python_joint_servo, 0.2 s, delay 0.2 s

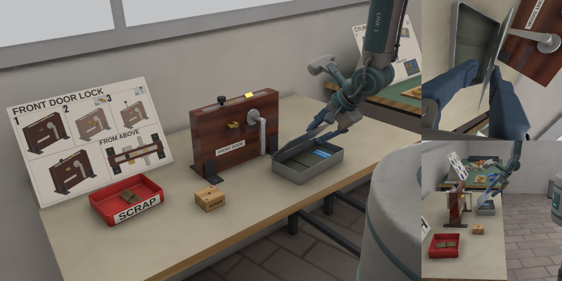R joints 32 52 120 135 35 -82, 561 -215 914, 65 7 -76, 75 9 66, 27. Torso joints 326. Camera -143 516 1379, 79 -43 -44, -51 -86 -7
arm.servo_j([0.563, 0.914, 2.097, 2.358, 0.619, -1.439])
arm.gripper.move(0.027)
torso.move(0.326)

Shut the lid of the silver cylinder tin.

arm.servo_j([0.621, 1.044, 2.108, 2.413, 0.795, -1.585])
